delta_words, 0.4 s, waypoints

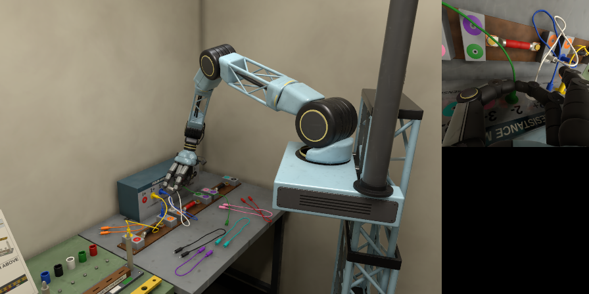R -183 728 1561, -21 94 -28, -45 -35 -82, 0, tips 0 -12 160, 30 95 176, 0 7 163, -30 95 176. Base. Camera 832, 0 32 95, 100 -1 0

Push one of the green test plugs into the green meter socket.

R right 1 up 7 away 1 tipaway 1 tipleft 1t500503493i500520489m500496491r500517491 B501500500
